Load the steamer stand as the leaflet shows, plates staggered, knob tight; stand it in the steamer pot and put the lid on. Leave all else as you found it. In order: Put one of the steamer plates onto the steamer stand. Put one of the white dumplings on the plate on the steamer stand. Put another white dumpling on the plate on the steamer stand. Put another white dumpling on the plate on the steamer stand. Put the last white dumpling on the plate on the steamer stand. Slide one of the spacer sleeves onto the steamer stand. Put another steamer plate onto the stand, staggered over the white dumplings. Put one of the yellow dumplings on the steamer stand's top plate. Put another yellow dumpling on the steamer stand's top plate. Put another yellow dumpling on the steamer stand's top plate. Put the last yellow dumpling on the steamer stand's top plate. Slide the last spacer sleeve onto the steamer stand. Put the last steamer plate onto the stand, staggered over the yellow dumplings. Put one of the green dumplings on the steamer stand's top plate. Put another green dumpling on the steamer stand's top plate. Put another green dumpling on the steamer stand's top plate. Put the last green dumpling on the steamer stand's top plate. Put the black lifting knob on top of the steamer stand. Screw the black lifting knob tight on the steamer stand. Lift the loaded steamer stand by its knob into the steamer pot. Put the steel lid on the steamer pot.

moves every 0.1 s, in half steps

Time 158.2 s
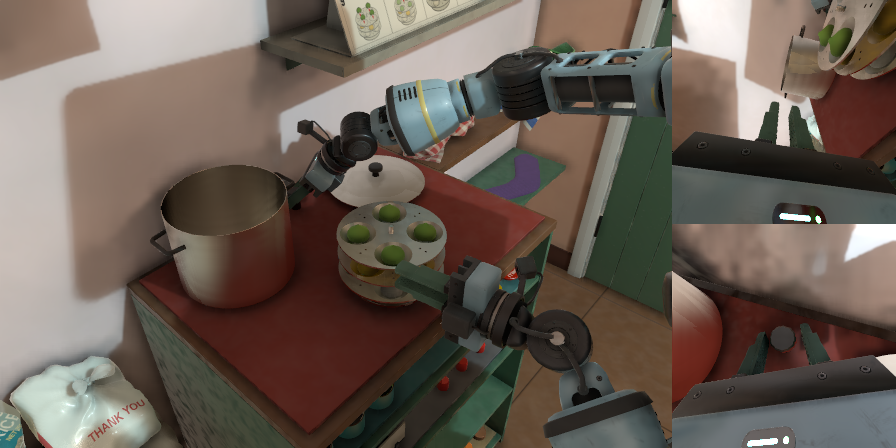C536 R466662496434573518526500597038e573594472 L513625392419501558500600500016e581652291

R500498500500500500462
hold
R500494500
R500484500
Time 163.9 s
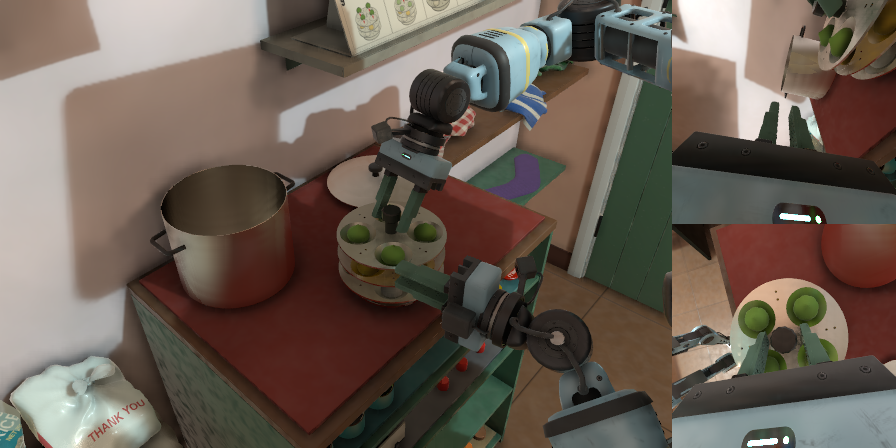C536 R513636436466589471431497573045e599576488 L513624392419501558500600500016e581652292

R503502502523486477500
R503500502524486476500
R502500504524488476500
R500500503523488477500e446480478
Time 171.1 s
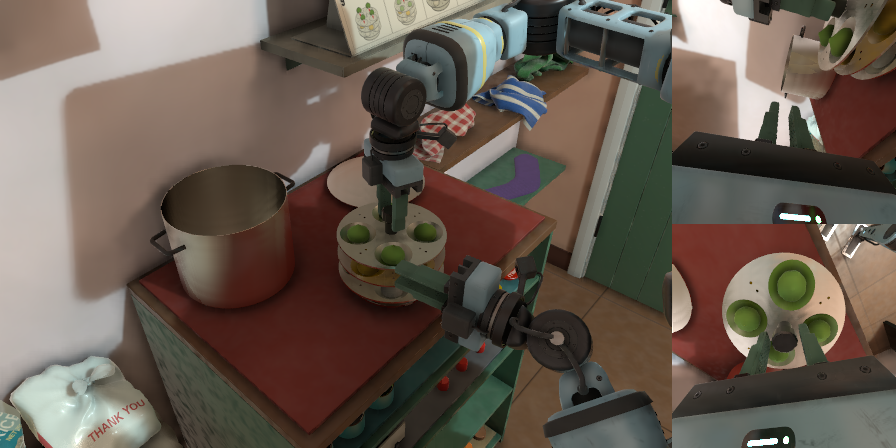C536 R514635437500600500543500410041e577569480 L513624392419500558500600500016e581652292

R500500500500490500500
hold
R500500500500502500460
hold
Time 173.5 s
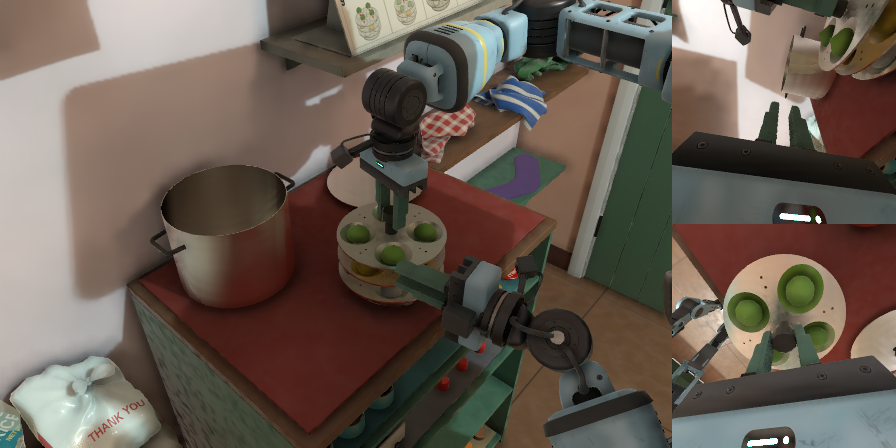C536 R514635437500600500453500588030e577570480 L513624392419500558500600500016e581651291

R502498501498604499500e499500502
R502498501498602499500
R502498501498602499500
R500498500498604499500e501500498
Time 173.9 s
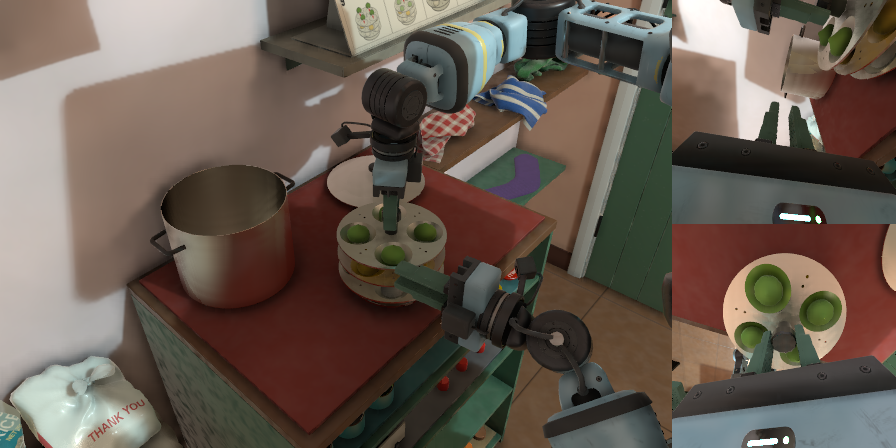C536 R514635437500600501528499596030e577571480 L513625392419501558500600500016e581652292

R500498500498604499500
R500498500497604500500
R500498500497604500500e502500501
R500498500498602499500
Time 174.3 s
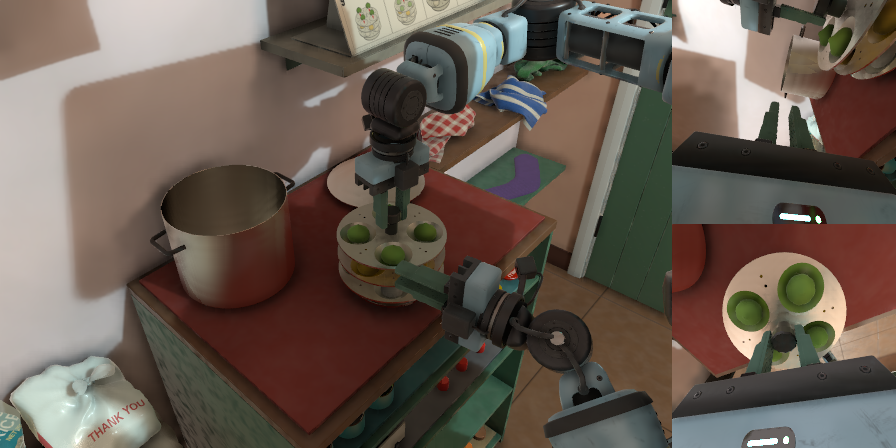C536 R514635437500600500588499548030e577571480 L513625392419501558500600500016e581652291

R500498500499602502500
R500498500499604502500e502500501
R500498500500604500500
R500498500500602500500
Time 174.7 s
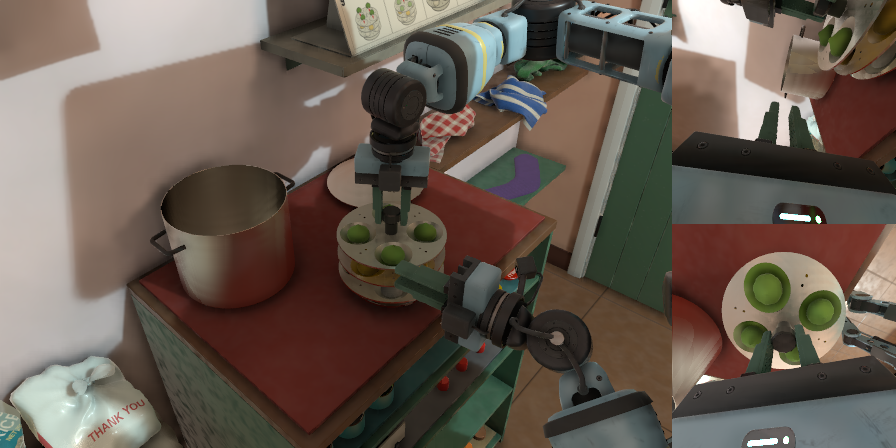C536 R514635437500600500596500472030e577571480 L513625392419501558500600500016e581652291

R500498500500580500500
R500498500500538500500
hold
hold
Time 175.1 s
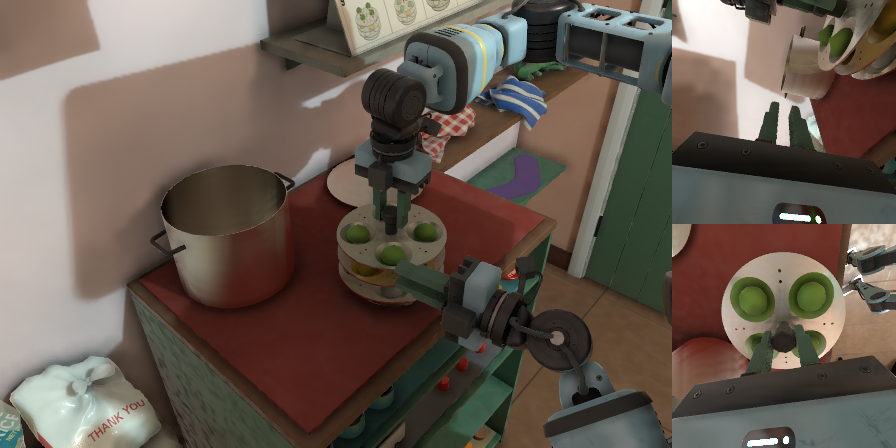C536 R514635437500600500580500440030e577572480 L513624392419501558500600500016e581652291

R500498500500500500500
hold
R500498500500500500511
hold
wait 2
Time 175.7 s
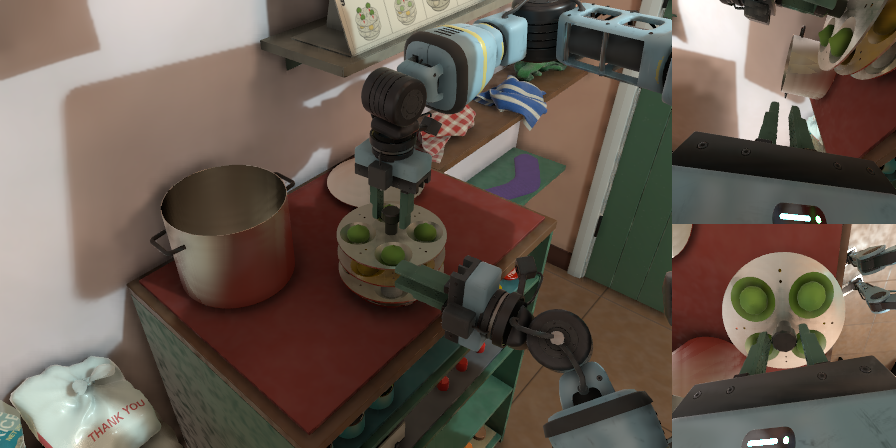C536 R514635437500600500580500440041e577572480 L513625392419501558500600500016e581652291

R500500500500476500500e500492500
R500500500500432500500
R500500500500400500500
R500502500500390500500e502498501
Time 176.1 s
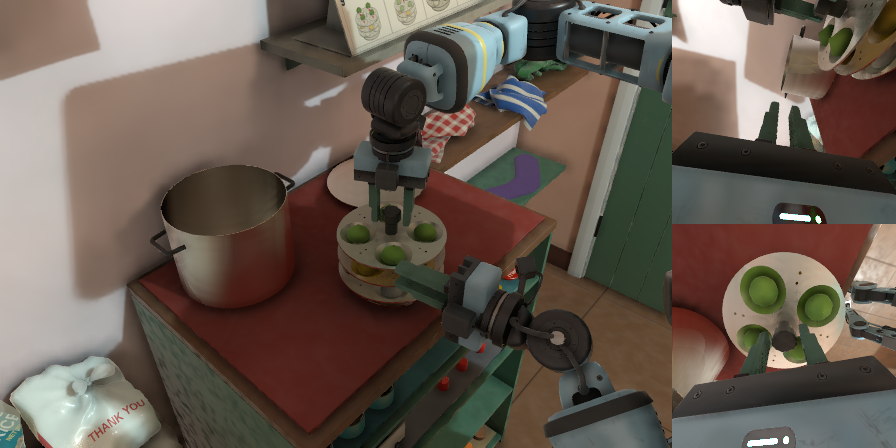C536 R514635437500600500598500480041e577572480 L513625392419501558500600500016e581652291

R500500500499390502500
R500500500500390500500
R500500500500390500500e499496502
R500498500500390500500
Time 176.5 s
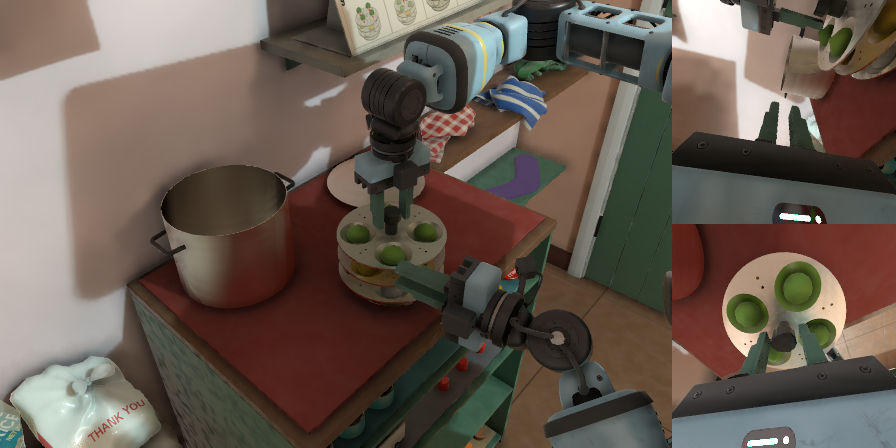C536 R514635437500600500581500559041e577571480 L513625392419501558501600500016e581652291

R500500500502390501500
R500498500500390503500e501494498
R500500500500390500500
R499500502500390500500
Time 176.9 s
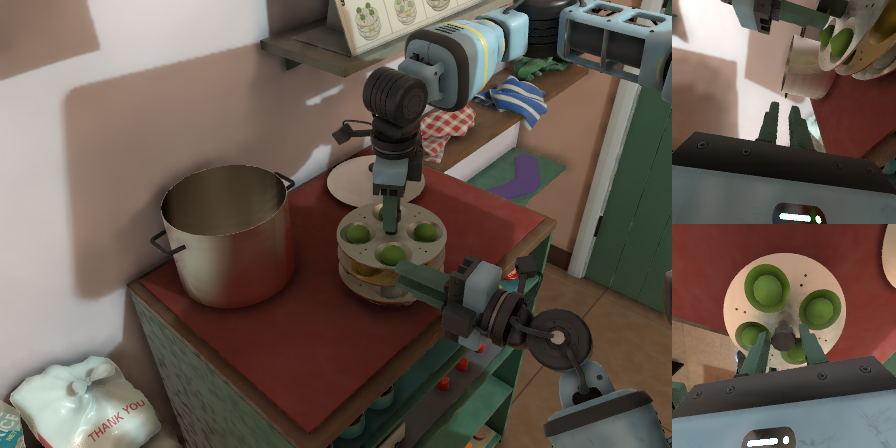C536 R514635437500600500511500599041e577570480 L513624392419500558500600500016e581651291

R500504500500390500500
R500500500500390500500e499494502
R500500500502388501500
R500498500502388501500
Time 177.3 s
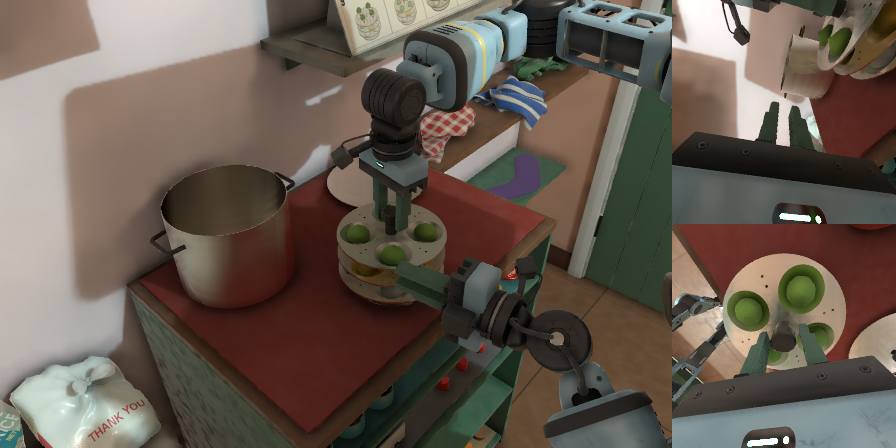C536 R514635437500600500433500575041e577570480 L513625392419501558501600500016e581652291

R500498500500390500500e500496500
R502502501500390500500
R500500500500390500500
R500500500500390500500e500496500
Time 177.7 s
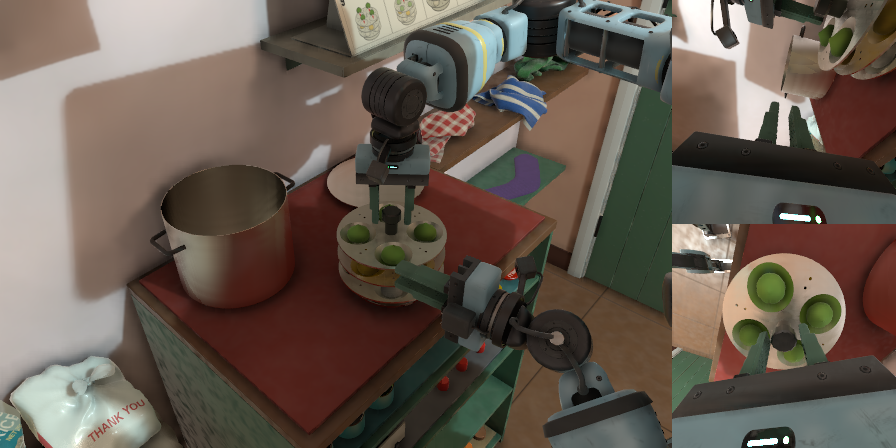C536 R514635437500600500400500501041e577570480 L513625392419501558500600500016e581652292

R500500500502390501500
R500500500502390501500
R500500500500390500500e500498500
R500500500500390500500
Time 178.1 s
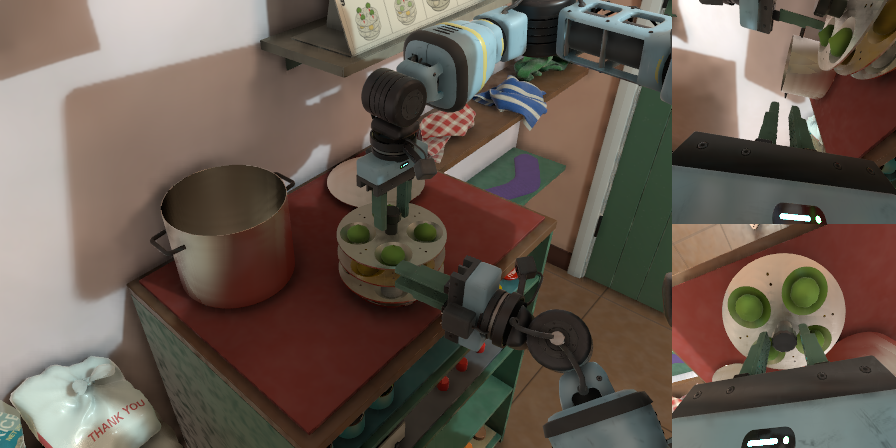C536 R514635437500600500432500427041e577570480 L513625392419501558500600500016e581652292

R500498500499390502500
R500500500499390502500e500496500
R500500500500390500500
R498500499500390500500
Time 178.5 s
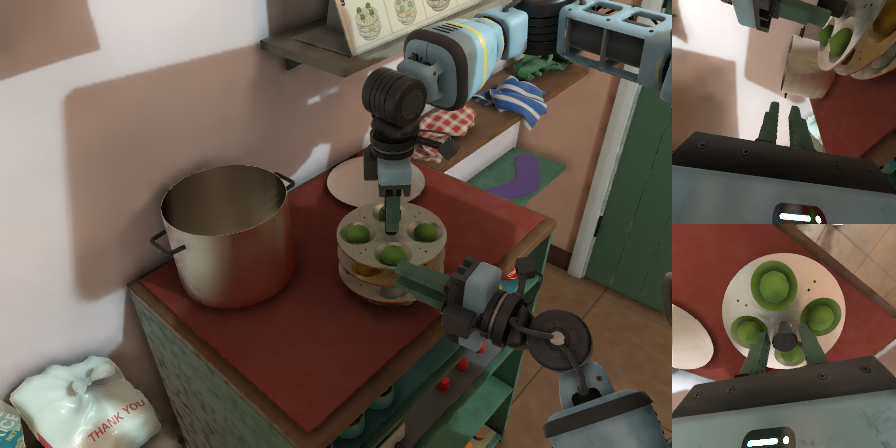C536 R514635437500600500508500400041e577569480 L513625392419501558500600500016e581652292

R500500500500414500500
R500500500500458500500
hold
hold
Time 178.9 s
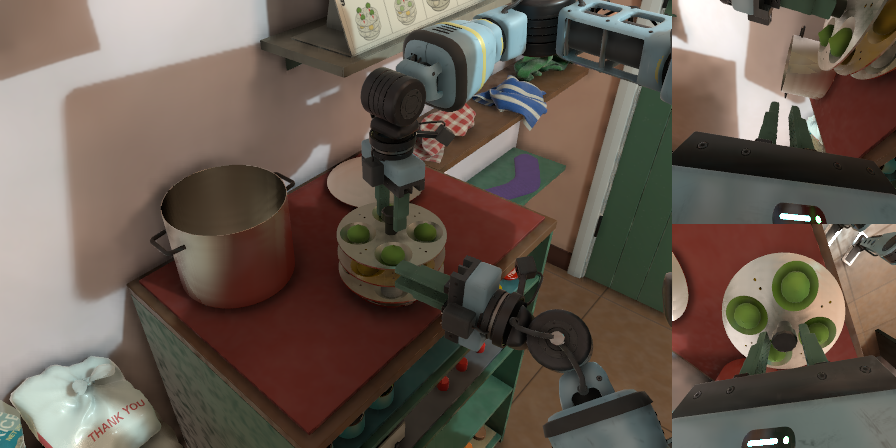C536 R514635437501600500546500411041e577570480 L513625392419501558500600500016e581652292

R500500500500502500460
hold
hold
hold
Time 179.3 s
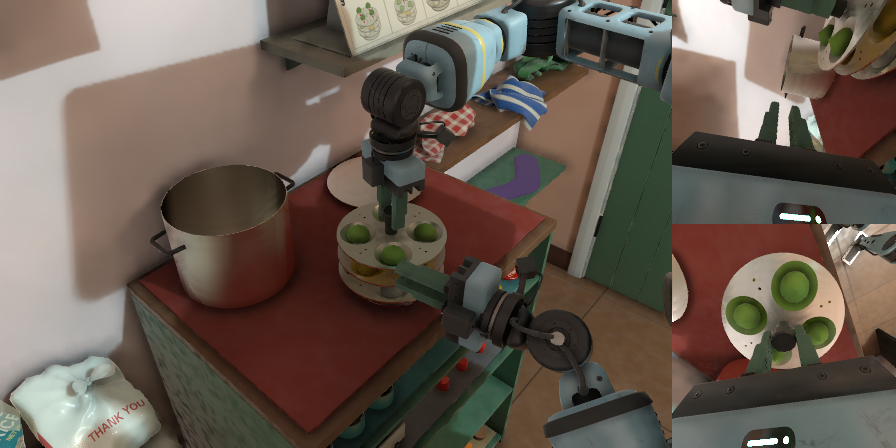C536 R514635437501600500545500411031e577570480 L513625392419501558500600500016e581652292

R500500500500522500500e502494501
R500500500500564500500
R500500500500594500500
R500500500500602500500e502498501
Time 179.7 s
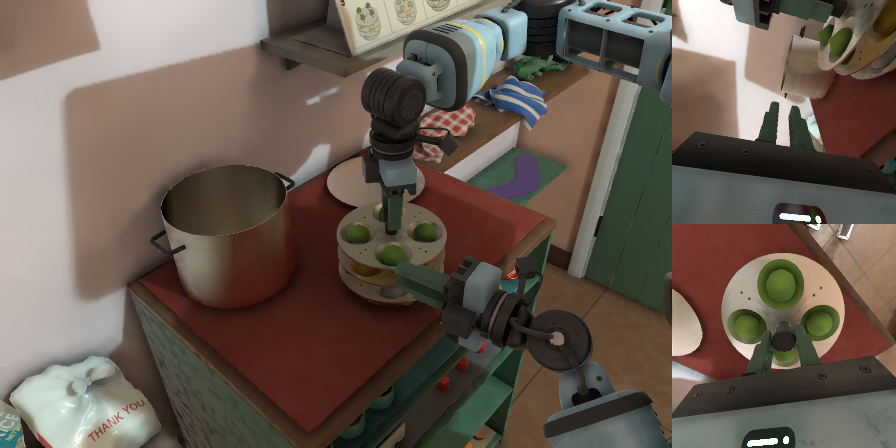C536 R514635437500600500506500400031e577570480 L513625392419501558500600500016e581652292

R500500500500602500500
R500500500500604500500
R500500500500604500500
R500500500500602500500e500496500
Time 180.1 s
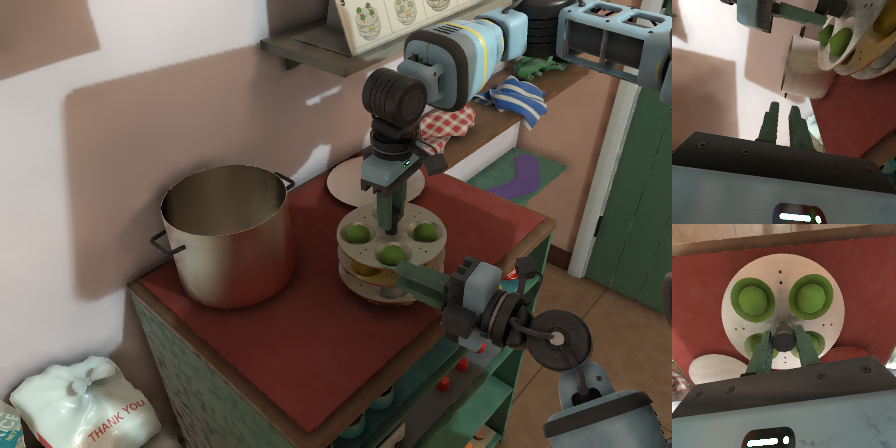C536 R514635437500600500434500425031e577570480 L513625392419501558500600500016e581652292

R500500500498602499500
R500500500498604499500
R500500500500604500500
R500500500498602499500e500498500
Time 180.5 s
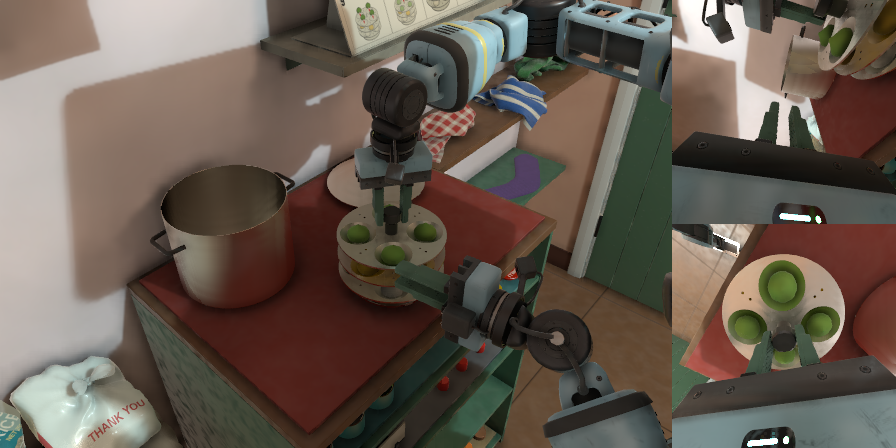C536 R514635437500600500400500493031e577570480 L513625392419501558500600500016e581652292

R500500500498602499500
R500500500498604499500
R500500500498604499500e500500500
R502498501498604499500
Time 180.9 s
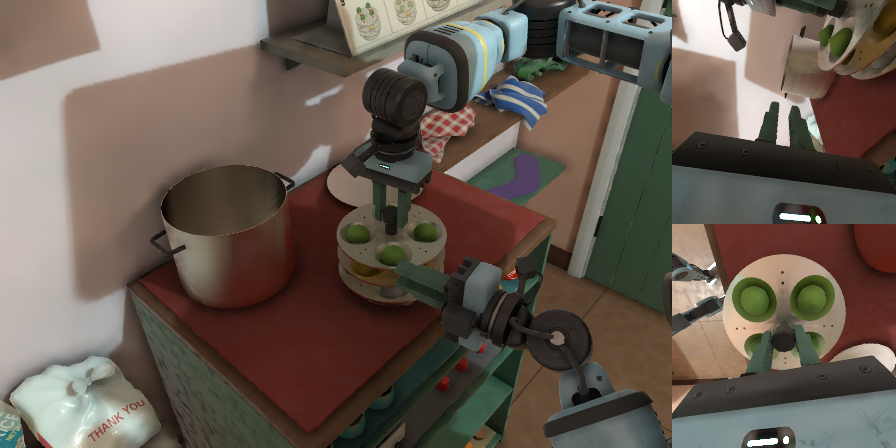C536 R514635437500600500424499565031e577570480 L513624392419501558500600500016e581652292

R500498500498604499500
R500498500498602499500e500500500
R500498500498602499500
R500498500498604499500
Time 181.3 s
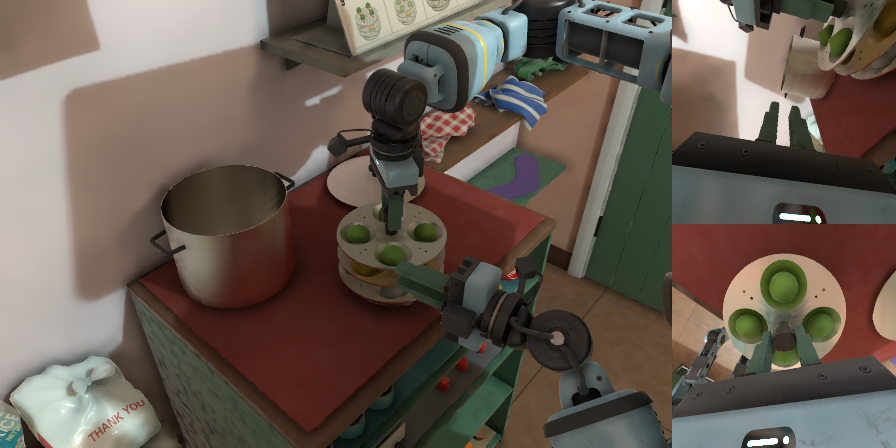C536 R514635437500600501491499600031e577570480 L513625392419501558500600500016e581652292

R500498500498604499500e502500501
R500498500497602500500
R500498500497602500500
R500498500497604500500e503500500
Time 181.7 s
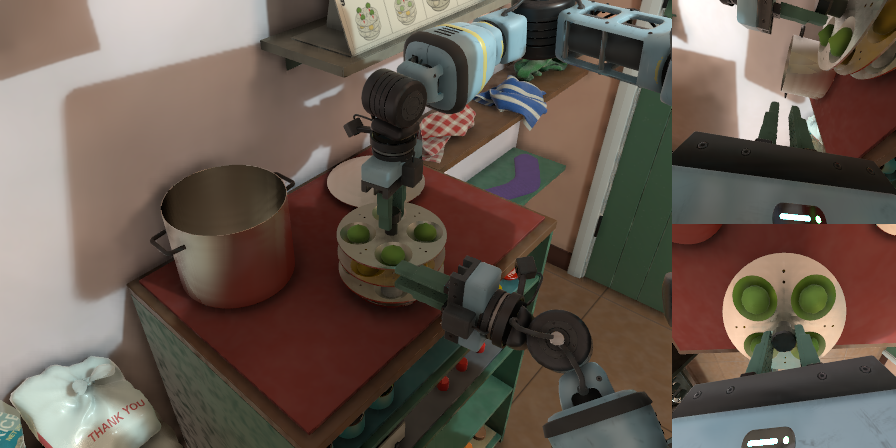C536 R514635437500600501564499577031e577571480 L513625392419501558500600500016e581652292

R500498500497604500500
R500498500497604500500
R500498500499602502500e503500502
R500498500499602502500
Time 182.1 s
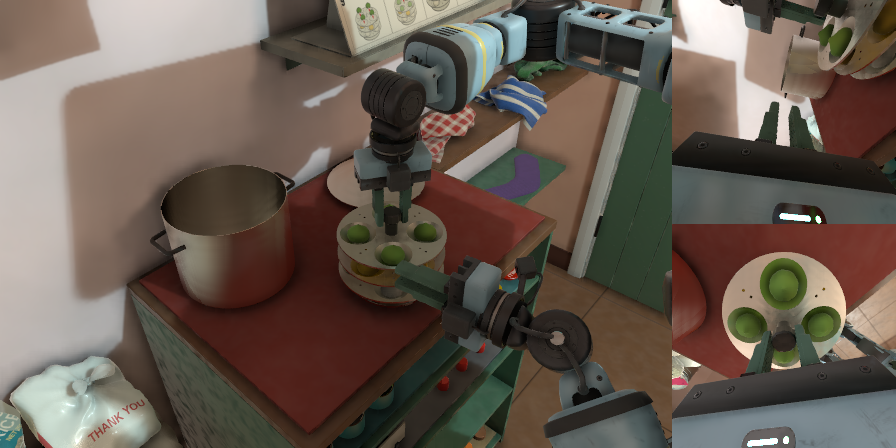C536 R514635437500600501599499510030e577571480 L513625392419501558500600500016e581652291

R500498500499604502500
R500498500499604502500e502500501
R500498500499580502500
R500498500500538500500
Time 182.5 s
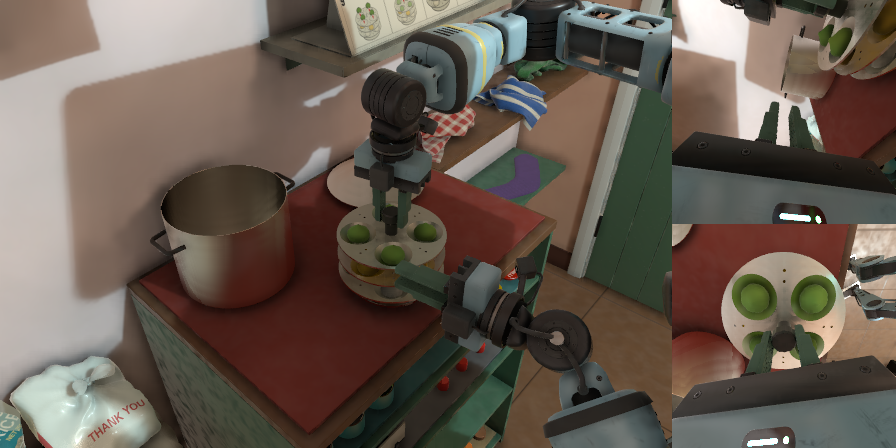C536 R514635437500600500582500442030e577572480 L513625392419501558500600500016e581652291

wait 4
R500496500
hold
hold
R500496500500500500511
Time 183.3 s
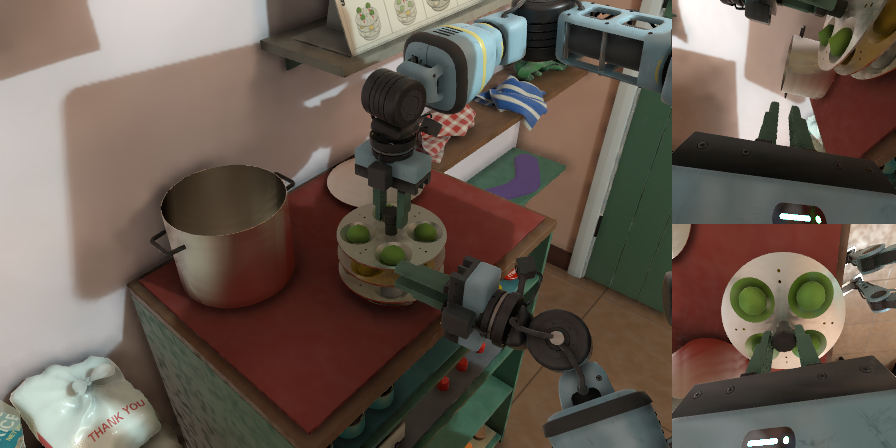C536 R514635437500600500579500439030e577572480 L513625392419501558500600500016e581652291

hold
R502498501
hold
R500502500500476500500
